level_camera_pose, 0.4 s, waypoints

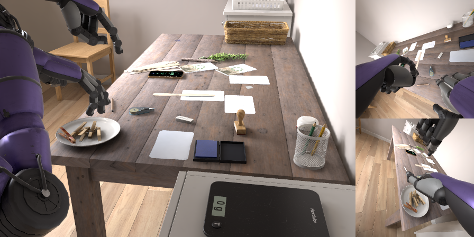R -364 462 1013, -4 100 4, 72 0 69, 59, tips 119 152 151, 39 238 183, 5 236 205, -30 193 208, -62 135 184. L -309 325 1196, 0 100 0, -82 0 -57, 0, tips 57 -137 166, 50 -192 212, 10 -71 112, -17 -66 103, -38 -66 95. Camera 551, -1 43 90, 100 1 0
R409615503496600504572500569059t500500500i500500500m500500500r500500500l500500500 L423581549500600500418500443000t500500500i500500500m500500500r500500500l500500500

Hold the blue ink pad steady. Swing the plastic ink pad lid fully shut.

R409615503496600504572500569024t480512496i510488510m502436517r502500500l492555486
